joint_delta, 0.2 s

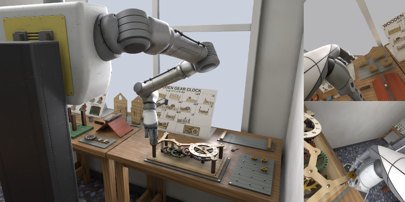R joints 66 42 -99 111 97 -79 -120, 405 -184 96, 1 -1 -100, -95 -33 0, 15, tips 16 35 134, 26 67 135, 6 65 135, -11 43 66. L joints 79 66 -88 123 47 -66 88, 650 203 369, 0 0 -100, -100 0 0, 104, tips 9 10 133, 25 -112 135, 6 -113 135, -11 -113 131. Torso joints 911. Base. Camera -565 -525 607, 90 32 -29, 33 -94 -2

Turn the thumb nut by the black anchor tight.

R455566557494556602653485t502519494i498489497m500492497r500500497 L500500500501500500500500 B500500500
